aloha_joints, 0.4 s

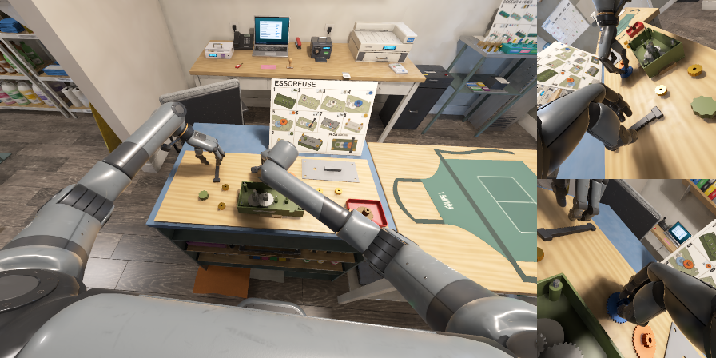R joints 37 12 -52 82 14 -64 40, 604 61 47, 0 0 -100, 93 38 0, 9, tips 17 32 123, 25 58 125, 6 58 125, -13 40 62. L joints 37 46 -27 71 90 -78 -69, 613 286 71, 0 0 -100, -18 98 0, 25, tips 17 -26 124, 25 -68 124, 6 -67 125, -13 -40 67. Torso joints 746. Base. Head 6 53. Camera 124 8 643, 60 6 -80, 10 -99 0
[0.645, 0.808, -0.464, 1.245, 1.563, -1.364, -1.198, 0.26, 0.017, -0.026, 0.124, 0.025, -0.068, 0.124, 0.006, -0.067, 0.125, -0.013, -0.040, 0.067, 0.640, 0.214, -0.899, 1.428, 0.237, -1.114, 0.697, 0.10, 0.017, 0.032, 0.123, 0.025, 0.058, 0.125, 0.006, 0.058, 0.125, -0.013, 0.040, 0.062, 0.746, 0.000, 0.000, 0.000, 0.105, 0.927]

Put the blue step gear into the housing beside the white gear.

[0.643, 0.810, -0.464, 1.250, 1.563, -1.364, -1.196, 0.26, 0.017, -0.026, 0.124, 0.026, -0.068, 0.124, 0.006, -0.067, 0.125, -0.013, -0.040, 0.066, 0.597, 0.265, -0.861, 1.661, 0.225, -1.290, 0.713, 0.00, 0.019, 0.047, 0.119, 0.024, 0.050, 0.122, 0.006, 0.049, 0.121, -0.013, 0.041, 0.058, 0.746, 0.000, 0.000, 0.000, 0.105, 0.927]
